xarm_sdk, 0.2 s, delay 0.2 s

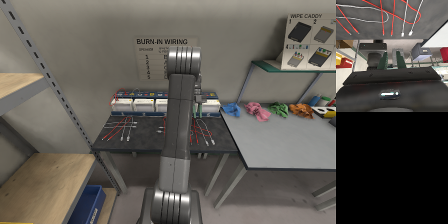R 489 -137 154, -62 -10 -78, 16 -99 0, 23. Base. Head 3 38. Camera -82 4 623, 79 4 -62, 5 -100 0
arm.set_servo_cartesian([488.9, -137.4, 153.9, -179.9, 38.8, 9.1])
arm.set_gripper_position(180)
base.move(0.0, 0.0, 0.0)
head.move(3.0, 37.9)

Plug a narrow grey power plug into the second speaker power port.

arm.set_servo_cartesian([468.8, -192.8, 77.5, -180.3, 49.3, 10.4])
base.move(0.0, 0.1, 0.0)
